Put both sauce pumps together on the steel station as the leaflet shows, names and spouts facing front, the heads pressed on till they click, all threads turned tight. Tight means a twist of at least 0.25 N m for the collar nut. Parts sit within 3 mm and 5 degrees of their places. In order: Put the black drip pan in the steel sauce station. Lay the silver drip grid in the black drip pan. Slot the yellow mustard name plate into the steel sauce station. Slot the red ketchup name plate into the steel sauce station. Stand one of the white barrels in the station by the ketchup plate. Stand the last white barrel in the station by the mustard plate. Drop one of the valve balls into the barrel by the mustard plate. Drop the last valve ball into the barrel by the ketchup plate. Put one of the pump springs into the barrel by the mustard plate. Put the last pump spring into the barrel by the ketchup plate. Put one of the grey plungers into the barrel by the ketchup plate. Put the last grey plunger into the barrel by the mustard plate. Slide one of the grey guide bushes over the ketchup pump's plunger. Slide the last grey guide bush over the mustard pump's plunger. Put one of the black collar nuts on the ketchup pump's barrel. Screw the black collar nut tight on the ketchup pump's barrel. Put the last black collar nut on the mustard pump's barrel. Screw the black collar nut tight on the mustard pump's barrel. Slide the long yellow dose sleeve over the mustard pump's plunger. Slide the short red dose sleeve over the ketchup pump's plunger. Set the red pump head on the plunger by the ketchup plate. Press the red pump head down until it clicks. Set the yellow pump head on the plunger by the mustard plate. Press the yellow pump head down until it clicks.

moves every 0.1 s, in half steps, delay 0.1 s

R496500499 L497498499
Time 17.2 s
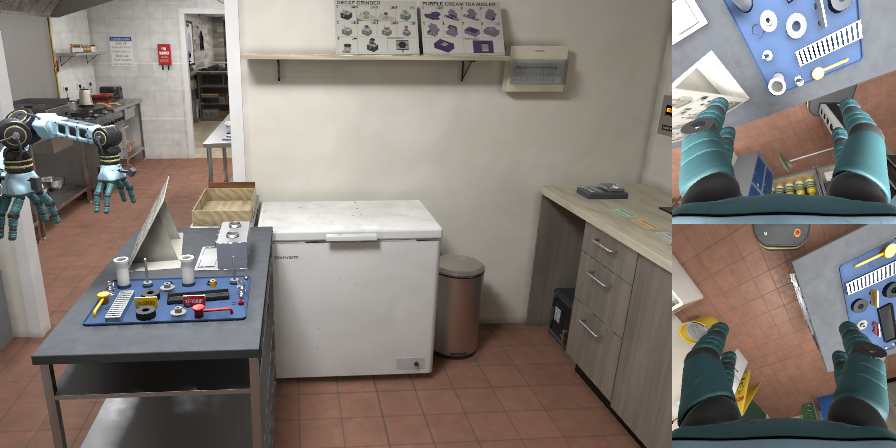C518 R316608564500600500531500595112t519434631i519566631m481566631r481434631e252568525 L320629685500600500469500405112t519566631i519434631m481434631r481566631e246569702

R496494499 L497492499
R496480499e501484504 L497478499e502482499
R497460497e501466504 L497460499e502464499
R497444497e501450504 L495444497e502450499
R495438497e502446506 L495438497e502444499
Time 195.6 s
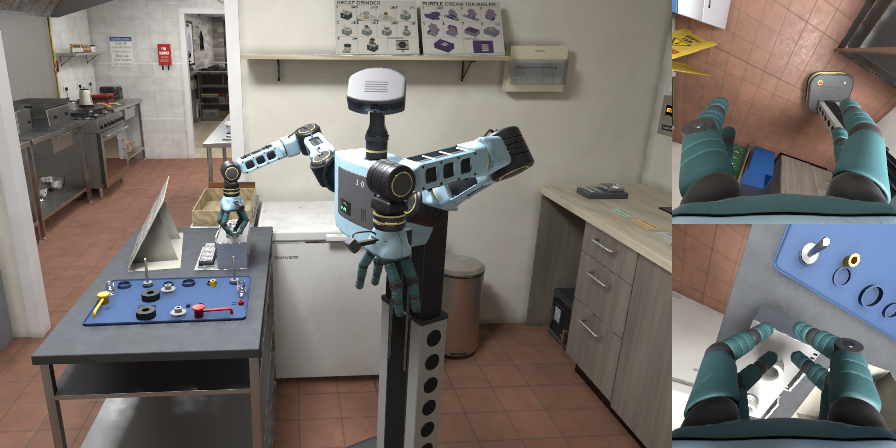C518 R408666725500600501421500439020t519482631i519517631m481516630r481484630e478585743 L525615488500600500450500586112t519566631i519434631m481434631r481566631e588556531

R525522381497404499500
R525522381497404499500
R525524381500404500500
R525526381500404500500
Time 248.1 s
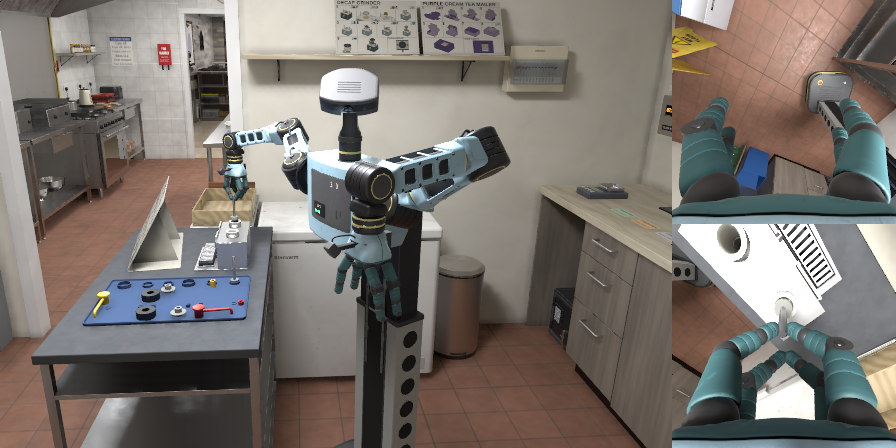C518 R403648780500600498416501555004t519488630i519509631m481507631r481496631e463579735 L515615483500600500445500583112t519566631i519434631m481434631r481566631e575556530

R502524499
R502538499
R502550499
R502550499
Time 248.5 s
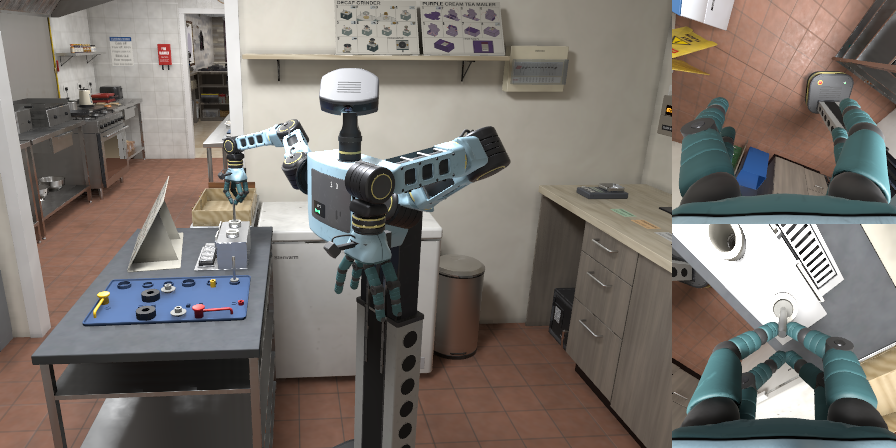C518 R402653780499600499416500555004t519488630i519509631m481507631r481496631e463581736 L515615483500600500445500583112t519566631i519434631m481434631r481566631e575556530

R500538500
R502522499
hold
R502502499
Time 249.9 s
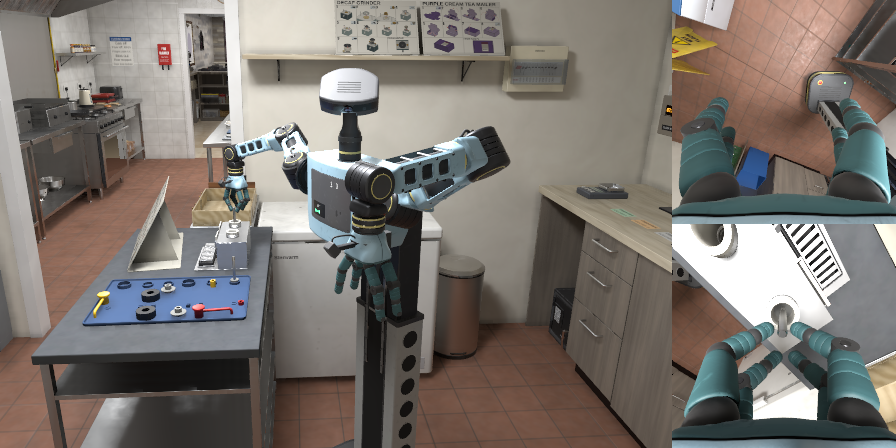C518 R402659780499600499416500555019t519481631i519516631m481515631r481488631e461583736 L515615483500600500445500583112t519566631i519434631m481434631r481566631e575556530

hold
Rr500498500
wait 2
R503464495t500499500i500501500m500501500r500499500
R503434484500494500500
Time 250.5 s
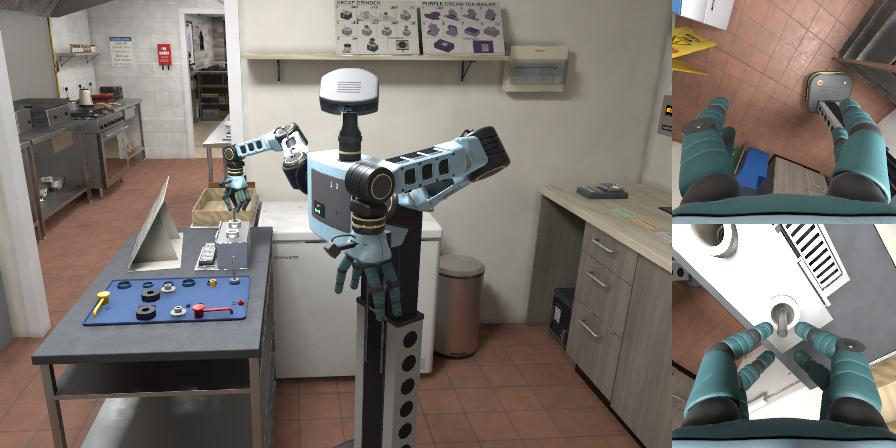C518 R402659780499600499416500555021t519481631i519519631m481519631r481481631e461583736 L515615483500600500445500583112t519566631i519434631m481434631r481566631e575556530

R507430449500478500500
R511452408500458500500
R513488376500444500500
R512516362500436500500
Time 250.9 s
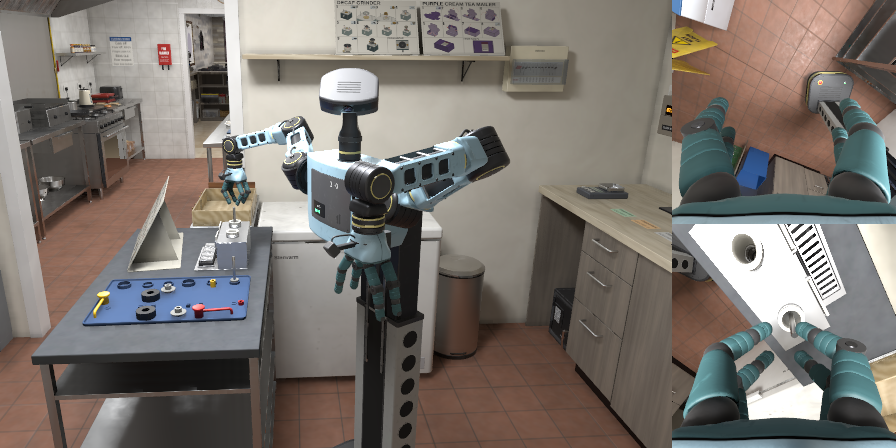C518 R403650771499600499410500543023t519480631i519520631m481520631r481480631e467578735 L515615483500600500445500583112t519566631i519434631m481434631r481566631e575556530

R512536355499434498500
R512544355499434498500
R514548355497434499500
R515548357497434499500
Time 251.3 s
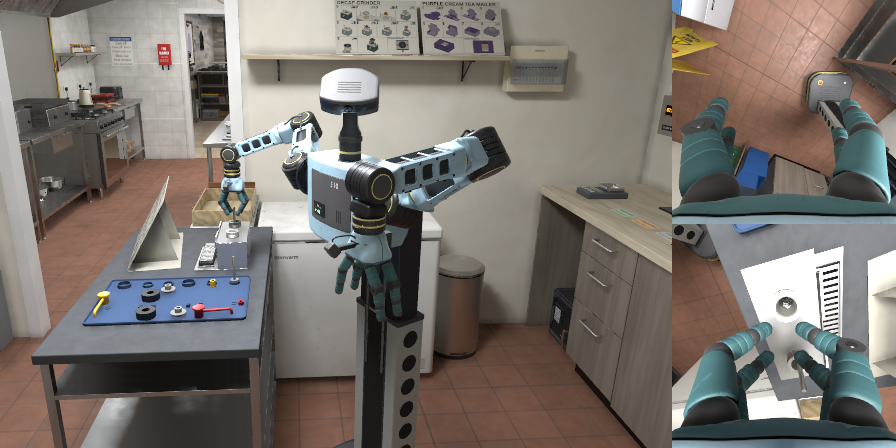C518 R405655748500600501400500508023t519480631i519520631m481520631r481480631e475573734 L515615483500600500444500583112t519566631i519434631m481434631r481566631e575556530

R515548357497434499500
R514548355498432501500
R514548355498434501500
R514548359498436501500
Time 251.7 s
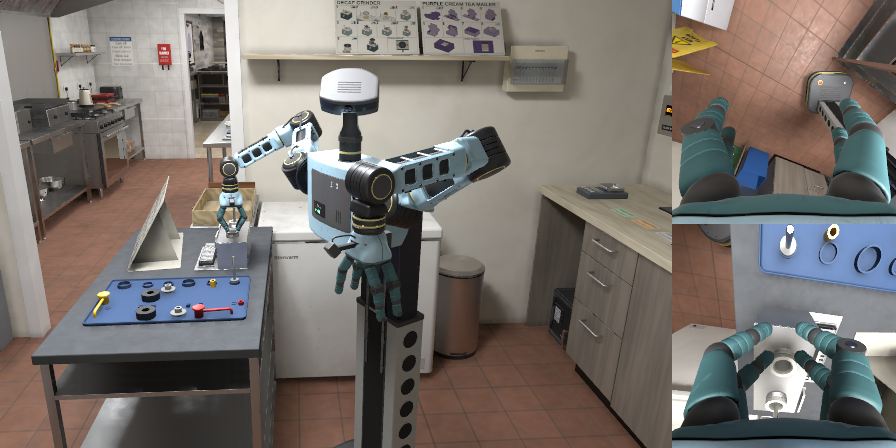C518 R407663725500600501404501471023t519480631i519520631m481520631r481480631e474573734 L515615483500600500445500583112t519566631i519434631m481434631r481566631e575556530

R513550376497444499500
R511546402497454499500
R508534439498470501500
R505518469
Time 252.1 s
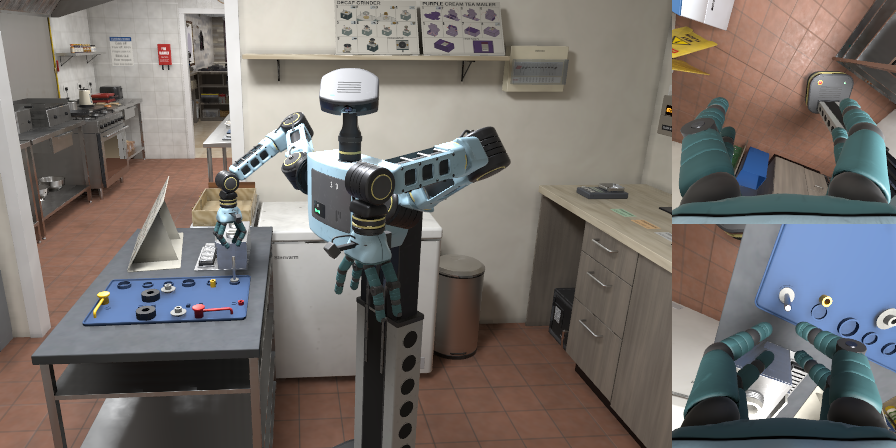C518 R409671706500600501417501444023t519480631i519520631m481520631r481480631e467574734 L515615483500600500445500583112t519566631i519434631m481434631r481566631e575556530

hold
hold
hold
hold
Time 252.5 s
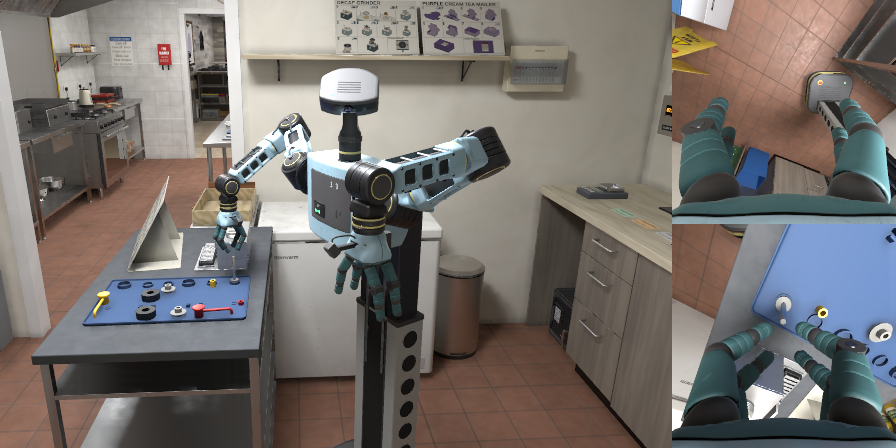C518 R409672704500600500420500440023t519480631i519520631m481520631r481480631e464575734 L515615483500600500445500583112t519566631i519434631m481434631r481566631e575556530

hold
hold
hold
R501500504
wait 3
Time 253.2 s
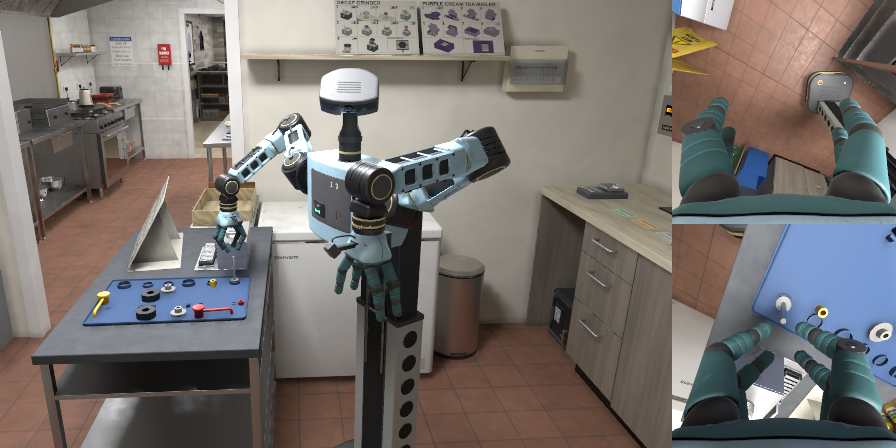C518 R409673704500600500420500440023t519480631i519520631m481520631r481480631e465575734 L515615483500600500445500583112t519566631i519434631m481434631r481566631e575556530

hold
R503518503
R504536505499500498500
R504548505
R501546504
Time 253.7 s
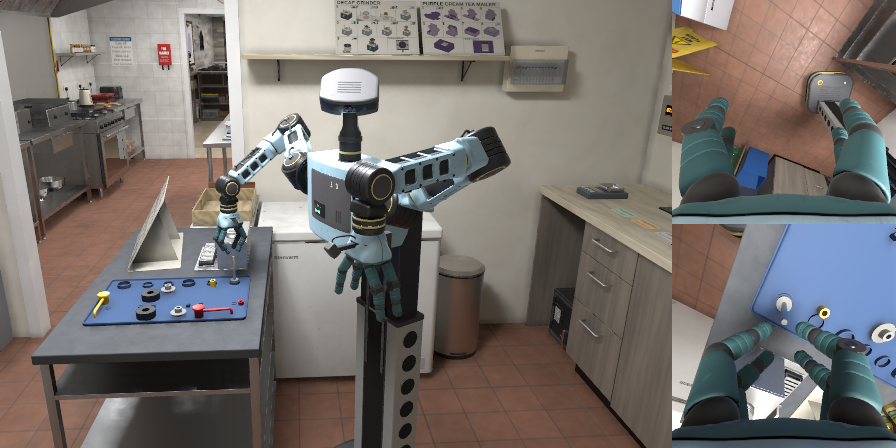C518 R409675704500600500420500440023t519480631i519520631m481520631r481480631e463576734 L515615483500600500445500583112t519566631i519434631m481434631r481566631e575556530

R501536502
R502526499
R502516499
hold
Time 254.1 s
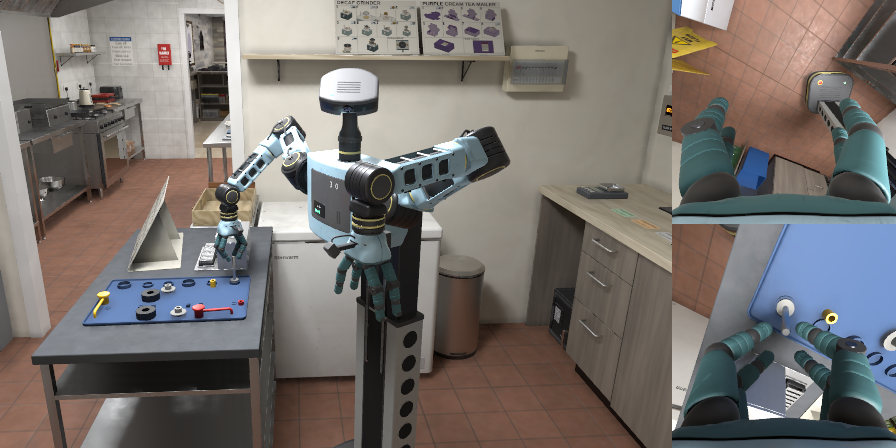C518 R409682705501600500420501440023t519480631i519520631m481520631r481480631e459578734 L515615483500600500445500583112t519566631i519434631m481434631r481566631e575556530

hold
hold
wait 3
Rt500504500i500495500m500494500r500506500
hold
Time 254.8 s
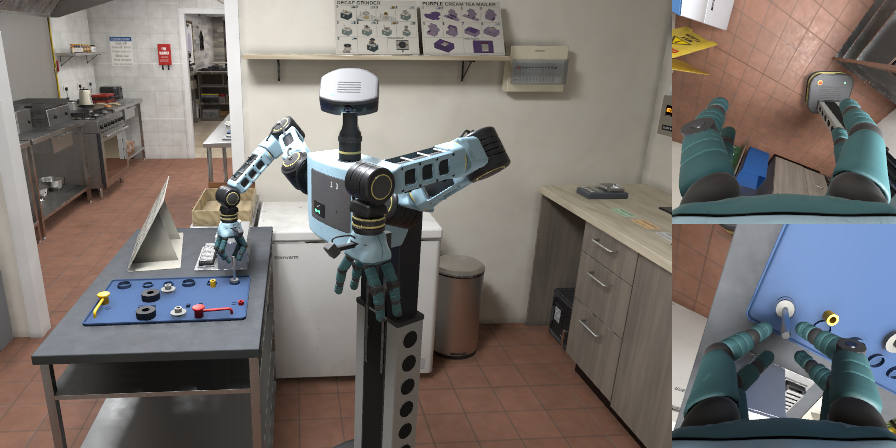C518 R409683704501600500420501440023t519480631i519520631m481520631r481480631e459578734 L515615483500600500445500583112t519566631i519434631m481434631r481566631e575556530

Rt500504500r500506500
Rt500504500i500495500m500494499r500506499
Rt500504500i500495500m500494500r500506500
Rt500504500i500495500r500505500
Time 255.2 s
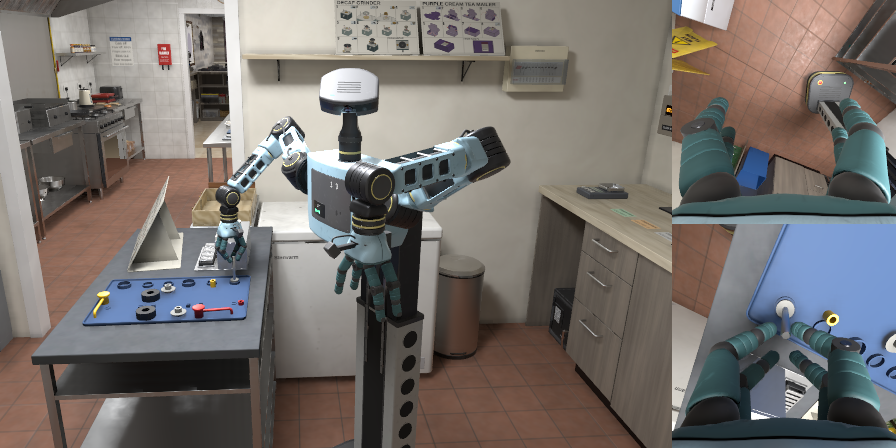C518 R409683704501600500420501440012t519486631i519514631m481513631r481488631e459578734 L515615483500600500445500583112t519566631i519434631m481434631r481566631e575556530

Rt500504500i500495500m500495500r500505500
Rt500500501i500499500m500495500r500505500
Rt500501500i500498500m500499500r500501500
Rt500504498i500492497m500494497r500506497
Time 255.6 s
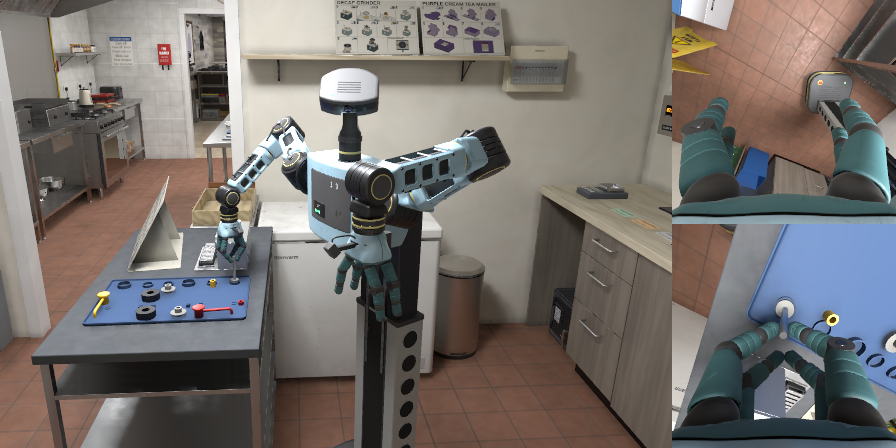C518 R409683704501600500420501440008t519488631i519512632m481508631r481493631e459578734 L515615483500600500445500583112t519566631i519434631m481434631r481566631e575556530

Rt500509496i500486494m500488494r500512494
Rt500511495i500483492m500485492r500515492
hold
Rm500486493
Rr500514493
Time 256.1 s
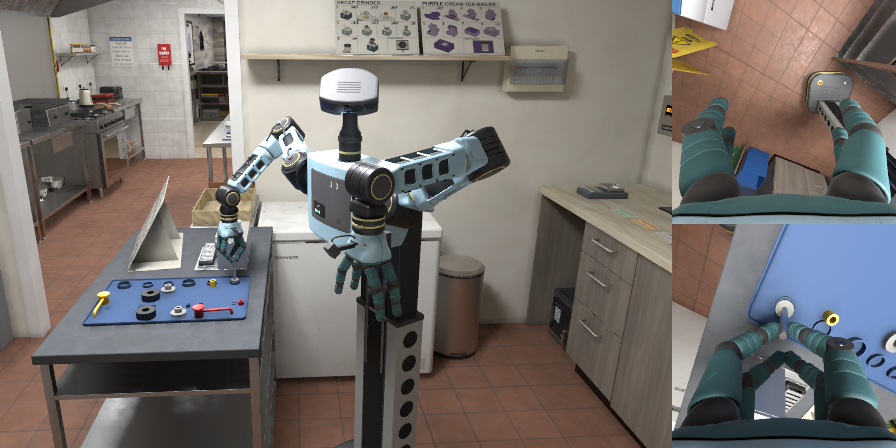C518 R409683704501600500420501440005t519489630i519510631m481506630r481495630e459578734 L515615483500600500445500583112t519566631i519434631m481434631r481566631e575556530

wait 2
R500470506
R498440513
R495412531
R493402551e565474500
